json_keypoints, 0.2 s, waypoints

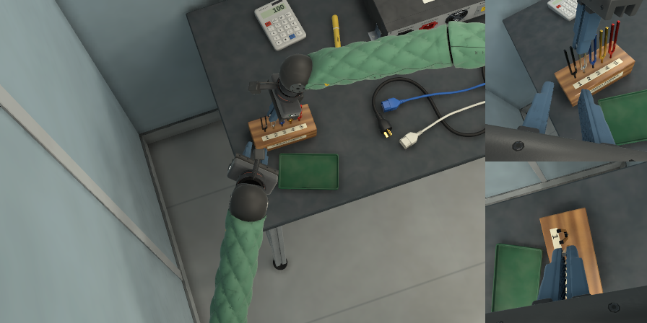R 836 -404 139, 24 23 -94, 69 -72 0, 4. L 822 -287 182, 33 -74 -58, -92 -12 -36, 30. Camera 475 179 1757, 22 -26 -94, -89 -45 -8
{"right": {"points": [806.8, -431.6, 252.3, 827.7, -395.5, 139.1, 844.1, -412.7, 139.2]}, "left": {"points": [782.9, -197.6, 251.8, 798.8, -289.9, 172.9, 845.0, -283.9, 191.0]}}

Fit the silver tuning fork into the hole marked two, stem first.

{"right": {"points": [807.1, -432.1, 250.3, 821.1, -388.7, 137.1, 851.3, -420.4, 137.2]}, "left": {"points": [782.8, -197.6, 251.9, 798.7, -289.9, 172.9, 845.0, -283.9, 191.0]}}
